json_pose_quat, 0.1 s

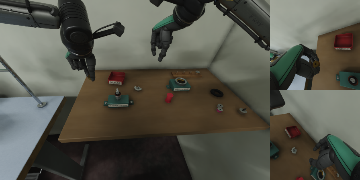R 532 -154 1065, 4 1 -100, 97 23 4, 15, tips 15 25 124, 15 68 125, 6 44 74, -10 40 66, -22 39 60. L 530 98 991, 0 1 -100, -90 -44 0, 15, tips 14 -31 124, 24 -61 125, 6 -62 125, -10 -43 56, -22 -42 51. Base. Camera 179 -13 1229, 72 -13 -68, -15 -99 3
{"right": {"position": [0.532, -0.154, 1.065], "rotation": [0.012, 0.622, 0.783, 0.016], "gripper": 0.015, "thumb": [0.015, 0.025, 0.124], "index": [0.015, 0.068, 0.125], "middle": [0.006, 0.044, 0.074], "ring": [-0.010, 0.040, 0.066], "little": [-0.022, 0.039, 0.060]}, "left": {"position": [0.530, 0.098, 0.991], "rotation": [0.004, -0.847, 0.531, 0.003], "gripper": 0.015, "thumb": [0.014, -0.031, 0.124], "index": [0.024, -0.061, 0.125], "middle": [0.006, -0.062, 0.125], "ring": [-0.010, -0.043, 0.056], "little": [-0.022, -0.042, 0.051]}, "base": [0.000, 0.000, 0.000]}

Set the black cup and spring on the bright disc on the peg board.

{"right": {"position": [0.516, -0.106, 1.037], "rotation": [0.014, 0.573, 0.819, 0.028], "gripper": 0.016, "middle": [0.006, 0.044, 0.075], "ring": [-0.009, 0.040, 0.066], "little": [-0.021, 0.039, 0.059]}, "left": {"position": [0.541, 0.125, 0.991], "rotation": [0.005, -0.745, 0.667, 0.002], "gripper": 0.001, "thumb": [0.016, -0.051, 0.117], "index": [0.022, -0.052, 0.122], "middle": [0.006, -0.053, 0.121], "little": [-0.021, -0.042, 0.051]}}
